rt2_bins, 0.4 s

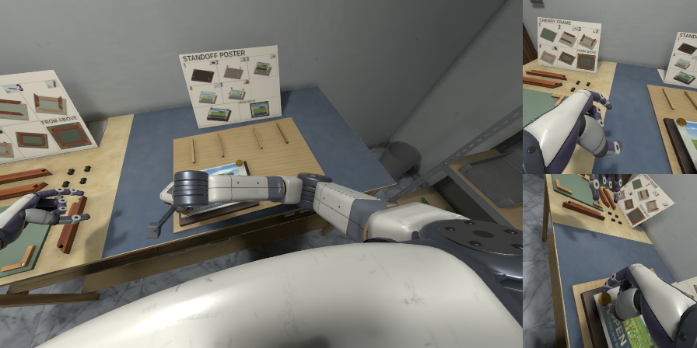R 390 162 68, 0 0 -100, 70 71 0, 5, tips 4 32 125, 27 60 126, 7 44 69, -10 42 62, -22 41 56. L 428 401 150, 28 -58 -77, -90 -44 0, 38, tips 11 -9 124, 21 -88 125, 5 -36 72, -9 -34 63, -20 -35 59. Base. Head -15 56. Camera 119 -18 584, 54 -14 -83, -26 -97 0

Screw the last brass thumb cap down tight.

0 128 128 128 128 128 128 255 133 128 127 124 129 128 128 128 128 128 128 128 128 128 128 128 128 128 128 128 128 156 128 128 128 128 128 128 128 128 128 128 128 128 128 128 128 128 128 128 128 128
